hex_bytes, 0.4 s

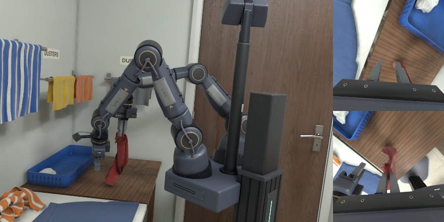R -176 298 1344, -4 100 -4, 75 6 66, 6. L -258 416 1250, -10 93 36, -25 -38 89, 33. Base. Camera 552, 1 13 99, 100 -8 0

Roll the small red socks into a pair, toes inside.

8A495C9CA73A8137C7F11800800800800800800B28800800800
